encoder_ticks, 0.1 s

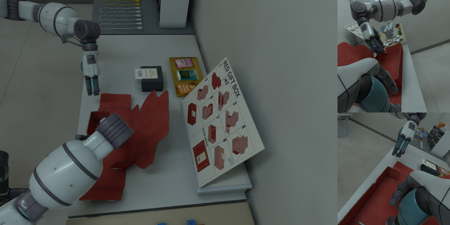R joints 69 31 -42 89 81 -92 -44, 695 -110 127, -14 -8 -99, 2 100 -9, 25, tips 21 35 153, 30 81 155, 6 81 154. L joints 61 55 -45 106 94 -67 -37, 614 199 119, -11 -10 -99, -28 96 -7, 25, tips 21 -35 153, 30 -80 155, 5 -81 154. Torso joints 490. Base. Camera 800 -627 953, 14 62 -77, 99 -13 8
2830,2400,1574,3063,2970,1003,1543,25,21,35,153,30,81,155,6,81,154,2738,2672,1532,3258,3116,1282,1630,25,21,-35,153,30,-80,155,5,-81,154,490,0,0,2048

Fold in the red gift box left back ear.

2863,2376,1597,2908,3060,947,1421,25,21,35,153,30,81,155,6,81,154,2769,2644,1525,3201,3088,1270,1765,25,21,-35,153,30,-80,155,5,-80,154,490,0,0,2048
